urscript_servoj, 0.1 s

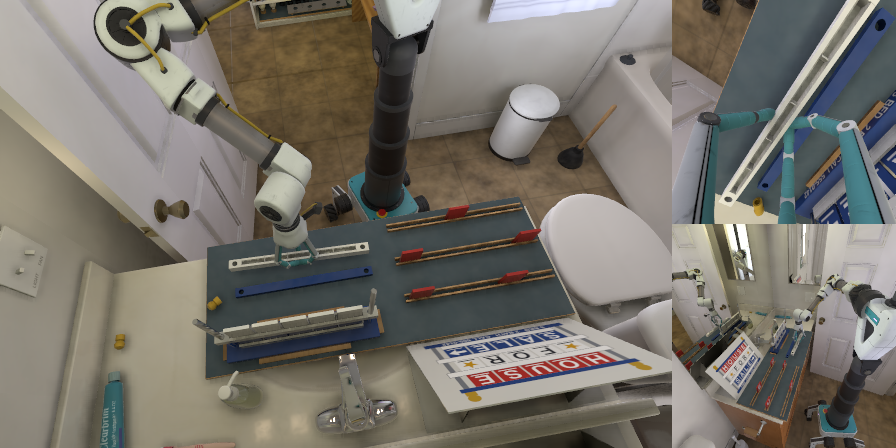R joints 61 86 -104 119 63 -55 58, 344 -475 71, 1 0 -100, 96 -27 1, 15, tips 0 -19 198, 2 11 196, -5 11 195. Torso joints 535. Base. Camera 737 -507 945, -45 16 -88, 42 90 -5
servoj([1.0670, 1.5084, -1.8095, 2.0829, 1.1065, -0.9590, 1.0076])
rq_move(233)
set_thumb([0.000, -0.019, 0.198])
set_index([0.002, 0.011, 0.196])
set_middle([-0.005, 0.011, 0.195])
set_torso([0.535])
set_base([0.000, 0.000, 0.0000])

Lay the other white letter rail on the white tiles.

servoj([1.1523, 1.5500, -1.7046, 2.1105, 1.2518, -1.1157, 0.9140])
rq_move(165)
set_thumb([0.000, 0.027, 0.175])
set_index([-0.038, -0.022, 0.166])
set_middle([0.035, -0.021, 0.166])
